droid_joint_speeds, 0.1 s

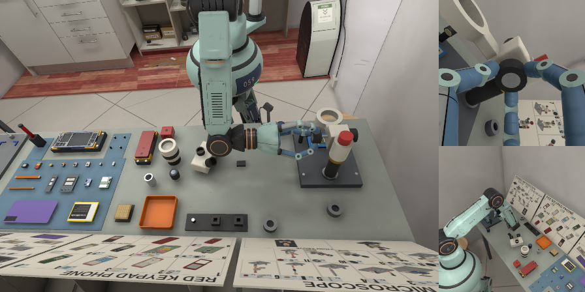R joints 46 59 102 90 93 -104, 491 -176 974, 71 71 -2, 62 -61 50, 32, tips 0 -25 146, 20 12 146, -21 11 146. Torso joints 311. Base. Camera 682 -597 1514, -52 33 -79, 67 74 -13

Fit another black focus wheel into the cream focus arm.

[-0.05, 0.00, -0.01, 0.05, -0.02, 0.01, 0.88, 0.000, 0.000, 0.000, 0.011, 0.008, 0.002, 0.000, 0.000, 0.000, 0.000, 0.000, 0.000, 0.00]
